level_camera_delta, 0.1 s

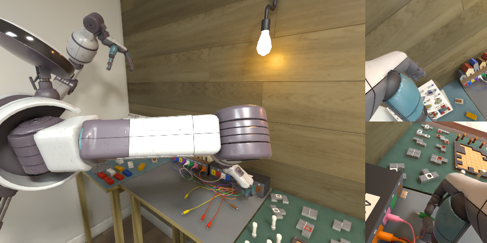R 276 536 782, 10 95 29, 64 16 -75, 0, tips 24 44 133, 27 68 135, 9 56 78. L -357 -77 1108, 0 100 0, -69 0 -73, 119, tips 21 14 152, 30 -130 154, 6 -130 154. Base. Camera 570, 0 22 98, 100 2 0

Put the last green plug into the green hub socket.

R521501500501488499500t502514493i502487493m500499500 L500500501 B500500500
